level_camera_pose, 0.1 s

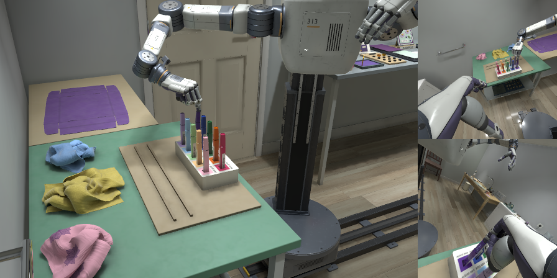R -46 476 1178, 36 93 -5, 87 -35 -35, 0, tips 21 44 80, 16 56 127, 6 43 74, -10 40 66, -22 39 59. L 462 203 1068, -14 94 32, 85 -5 53, 96, tips 15 12 123, 21 -106 124, 4 -106 125, -13 -107 122, -28 -104 102. Base. Camera 1456, 0 45 89, 100 0 0
R489619545536593495587465465000t500500500i500500500m500500500r500500500l500500500 L615551517486594532585495553096t500500500i500500500m500500500r500500500l500500500 B500500500

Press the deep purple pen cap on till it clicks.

R488619544534594496587467464000i502488496r500500501l500500501 L615551517486594532585494553096
